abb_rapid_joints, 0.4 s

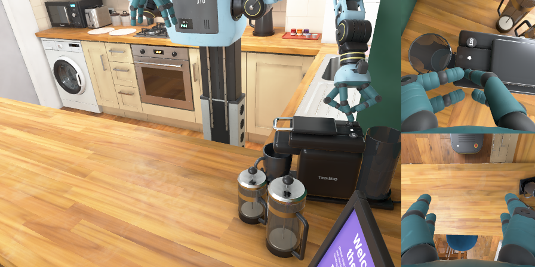R joints 129 11 -97 80 128 -98 -20, 413 17 1386, 0 0 -100, 0 100 0, 112, tips 19 -66 131, 19 66 131, -19 66 131, -19 -66 131. L joints -2 127 -42 97 -38 20 -102, 431 618 1161, 50 15 -85, 32 -95 2, 0, tips 2 0 132, 19 -13 106, -19 -12 105, -19 13 106. Torso joints 892. Camera 1243 626 1574, -74 -43 -51, -46 89 -8
T_ROB_R: MoveAbsJ [129.1,10.7,-96.6,80.4,127.6,-97.5,-20.1], vmax, fine, tool0;
T_ROB_R: g_MoveTo 111.7;
T_ROB_R: Set_thumb [18.6,-65.8,131.2];
T_ROB_R: Set_index [18.6,65.7,131.2];
T_ROB_R: Set_middle [-18.6,65.7,131.2];
T_ROB_R: Set_ring [-18.6,-65.7,131.2];
T_ROB_L: MoveAbsJ [-2.2,126.9,-41.8,97.0,-38.5,19.7,-101.5], vmax, fine, tool0;
T_ROB_L: g_MoveTo 0.0;
T_ROB_L: Set_thumb [1.5,-0.4,132.0];
T_ROB_L: Set_index [18.6,-13.1,105.8];
T_ROB_L: Set_middle [-18.6,-12.5,105.2];
T_ROB_L: Set_ring [-18.6,12.8,105.7];
Set_torso [891.6];

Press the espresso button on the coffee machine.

T_ROB_R: MoveAbsJ [129.0,10.2,-96.6,79.8,127.6,-97.7,-20.2], vmax, fine, tool0;
T_ROB_L: MoveAbsJ [-4.1,125.2,-41.1,96.1,-39.3,18.2,-101.3], vmax, fine, tool0;
T_ROB_L: Set_thumb [0.7,0.3,131.7];
T_ROB_L: Set_index [18.6,-12.8,105.6];
T_ROB_L: Set_middle [-18.6,-12.6,105.1];
T_ROB_L: Set_ring [-18.6,12.4,105.3];
